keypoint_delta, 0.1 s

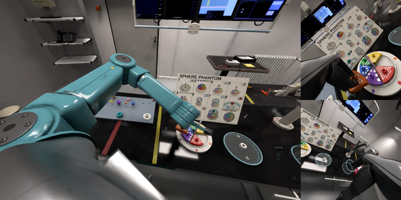R 473 139 -68, 0 100 0, 63 0 77, 96, tips 15 -12 123, 21 106 124, 4 106 125. L 167 435 296, 4 100 1, -37 3 -93, 2, tips 15 -34 124, 16 -57 125, 6 -45 63. Base. Head 39 42. Camera 565, 0 67 74, 100 0 0

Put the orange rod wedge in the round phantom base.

R500500500 L547500469500499502505499489t501491498i501508497m500500500 B500500500
